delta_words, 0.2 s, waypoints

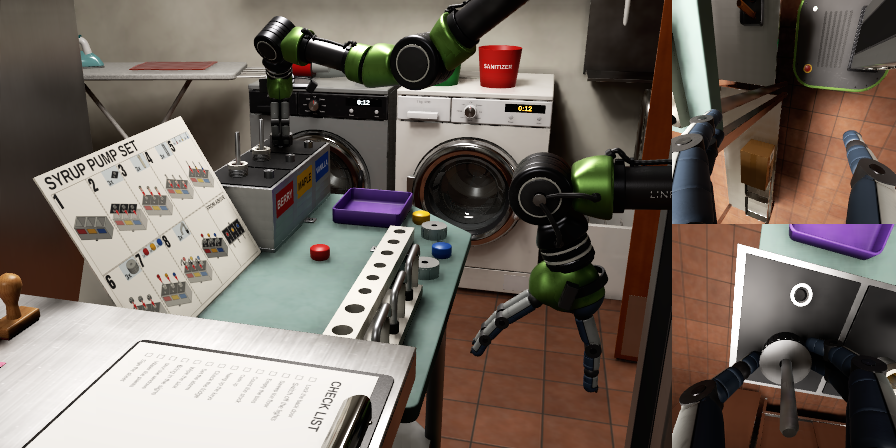R -129 383 1639, 0 100 0, 3 0 -100, 47, tips 0 -32 145, 12 31 147, -12 33 146. L 254 494 820, -25 97 6, 93 25 -26, 126, tips 0 75 145, 12 -74 147, -12 -74 147. Base. Camera 1340, 0 34 94, 100 1 0

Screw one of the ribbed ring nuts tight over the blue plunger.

R left 1 down 1 ccw 1 close 18t500526491i500479494m500478494 L right 0i500500500m500500500 B500500500
